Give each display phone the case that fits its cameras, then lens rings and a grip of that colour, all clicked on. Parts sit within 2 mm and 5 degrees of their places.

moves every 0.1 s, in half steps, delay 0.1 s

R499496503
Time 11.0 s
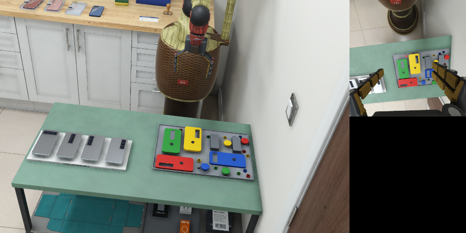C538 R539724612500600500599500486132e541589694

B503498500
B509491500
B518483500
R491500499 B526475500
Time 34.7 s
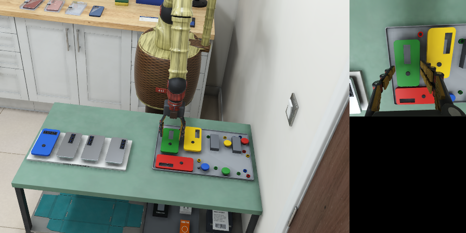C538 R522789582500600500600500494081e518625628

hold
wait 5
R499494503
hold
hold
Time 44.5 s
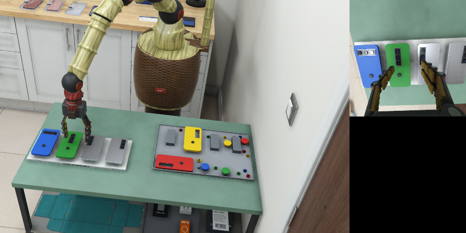C538 R420783563500600499600500494085e460641627

R615498524
R613498525
R613496525
R613496525
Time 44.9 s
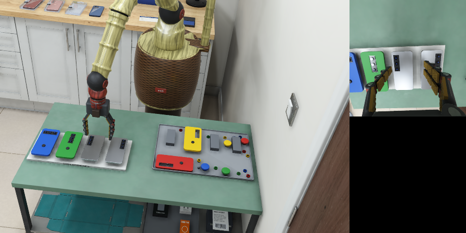C538 R447783568499600500600501494095e475631628

R615496524
R615498526
R613496525
R613498525
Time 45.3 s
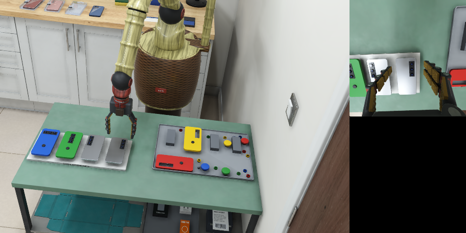C538 R468783572499600500600501494095e485626628

R613496525
R613498525
R611496525
R611498525
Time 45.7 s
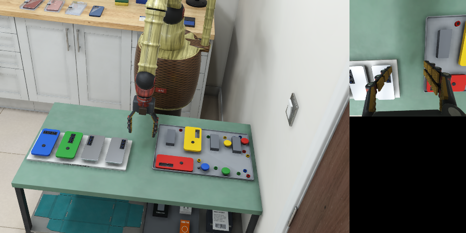C538 R491782577499600500600501494095e498622629

R611498525
R612496523
R613496525
R611498525
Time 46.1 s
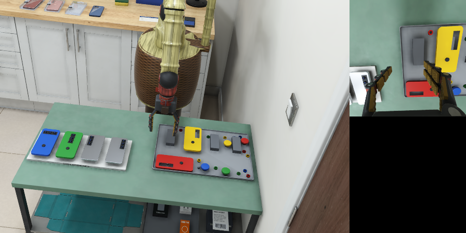C538 R515782582499600500600501494095e512620631

R611502525
R609506524
R602516522
R588524518
